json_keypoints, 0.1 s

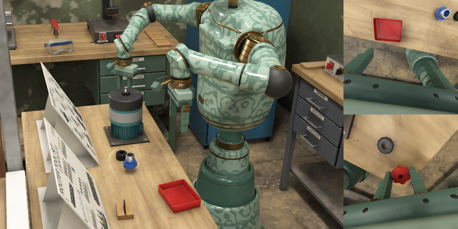R 413 -259 99, -1 0 -100, 73 -68 -1, 37. L 372 382 263, 0 0 -100, 0 -100 0, 110. Base. Camera 822 1706 979, -27 -85 -45, -96 29 4
{"right": {"points": [414.0, -259.1, 219.1, 391.9, -239.3, 99.4, 433.4, -278.0, 98.8]}, "left": {"points": [372.2, 381.6, 383.4, 371.7, 317.0, 263.2, 371.8, 447.0, 263.6]}, "base": [0.0, 0.0, 0.000]}

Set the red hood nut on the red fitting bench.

{"right": {"points": [409.6, -270.8, 180.1, 405.6, -261.0, 60.2, 413.2, -279.9, 60.1]}, "left": {"points": [372.4, 381.6, 383.2, 371.8, 317.1, 263.0, 371.9, 447.1, 263.5]}, "base": [0.0, -0.2, 0.000]}
